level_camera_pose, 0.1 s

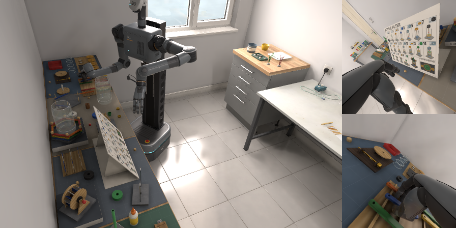R -707 1118 1915, -8 99 14, -51 -16 84, 18, tips 17 30 123, 25 64 125, 6 64 124, -13 40 66. L -166 939 1300, 1 100 0, 4 0 100, 96, tips 17 13 122, 29 -106 123, 6 -107 125, -18 -107 121. Base. Camera 1143, 3 61 80, 100 -6 0
R323780729492599514449484584018t500500500i500500500m500500500r500500500 L459735575501600500504500600096t500500500i500500500m500500500r500500500 B500500500

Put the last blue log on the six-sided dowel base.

R323780729492599514449484584017i500498499 L458735575
